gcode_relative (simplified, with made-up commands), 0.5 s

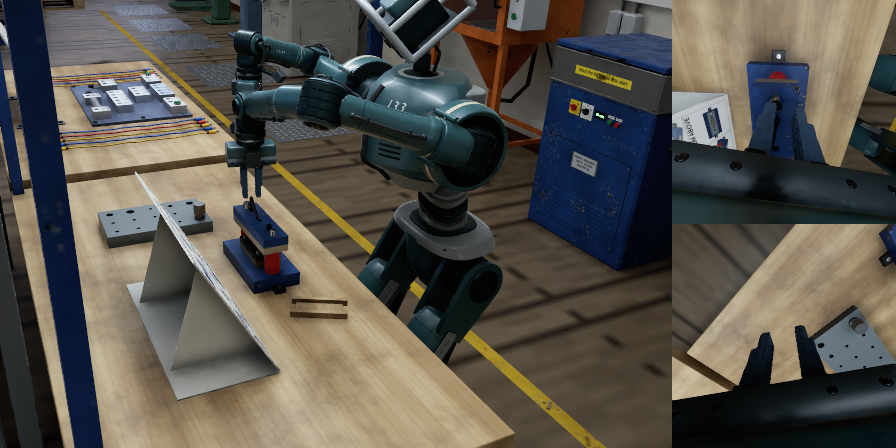R 288 -401 243, -1 0 -100, 49 87 0, 26. L 376 -142 162, -1 0 -100, -99 16 1, 19. Base. Camera 859 1292 809, -40 -81 -43, -90 43 4

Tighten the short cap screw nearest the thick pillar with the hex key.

T2 G91 G1 X-5.7 Y56.8 Z-0.8 A0.0 B0.0 C0.0 S0.5
